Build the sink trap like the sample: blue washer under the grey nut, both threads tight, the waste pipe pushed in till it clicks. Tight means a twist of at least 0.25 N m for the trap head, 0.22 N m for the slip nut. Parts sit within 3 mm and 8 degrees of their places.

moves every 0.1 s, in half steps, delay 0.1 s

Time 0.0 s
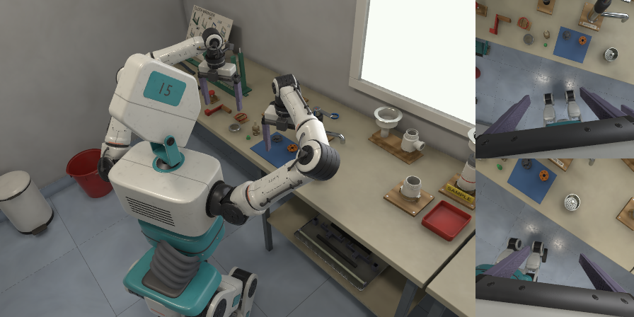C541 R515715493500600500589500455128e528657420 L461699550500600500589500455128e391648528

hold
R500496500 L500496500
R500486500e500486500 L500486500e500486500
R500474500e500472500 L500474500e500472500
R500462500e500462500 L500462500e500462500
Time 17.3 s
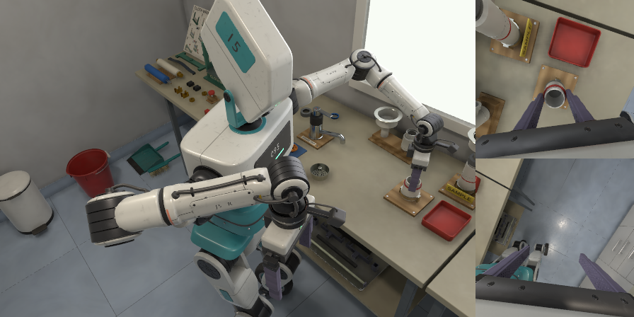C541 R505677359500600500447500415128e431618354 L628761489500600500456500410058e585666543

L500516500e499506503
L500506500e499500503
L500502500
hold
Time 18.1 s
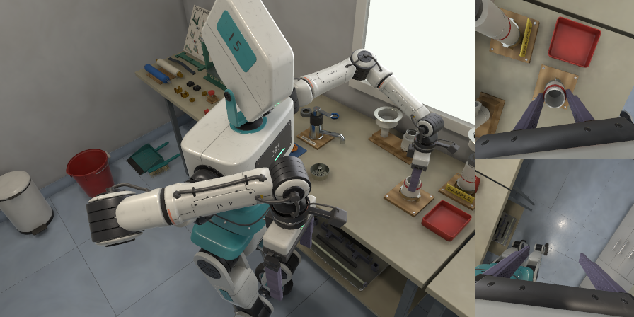C541 R506677359500600500447500415128e431618354 L628761489500600500456500410062e585665543

hold
hold
hold
L500494500
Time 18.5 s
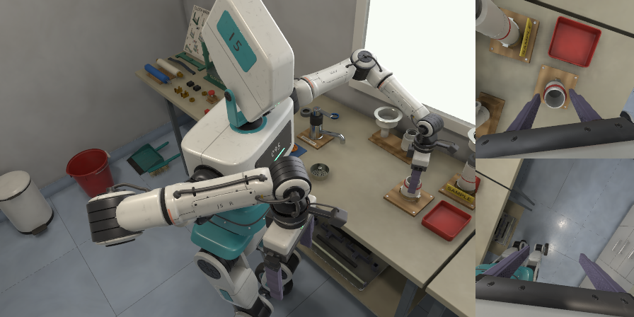C541 R506677359500600500447500415128e431618354 L628762489500600500456500410074e585665543

L500482500
L504472511497496499500
L508470531498490501500
L515472552500476500490
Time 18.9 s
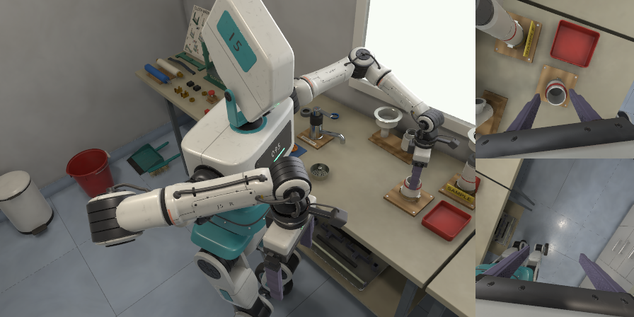C541 R506677359500600500447500415128e431618354 L629757492500600499459500409074e583664547

L522472571500456500500
L524476583500440500500
L527480586501428502500
L527484586503422501500
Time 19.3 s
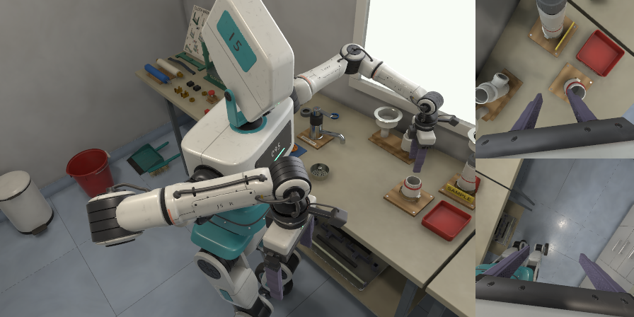C541 R506677359500600500447500415128e431618354 L634751509500600499501499400064e577665555

L527484586502420499500
L526484588500420500500
L526486588500422500500
L527488586502424499500
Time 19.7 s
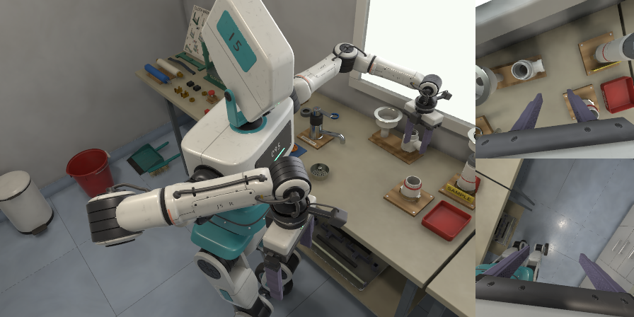C541 R506677359500600500447500415128e431618354 L640748528500600499558500418064e573667561

L526488584502424499500
L524488576500430500500
L520490565500442500500
L515492550502456499500
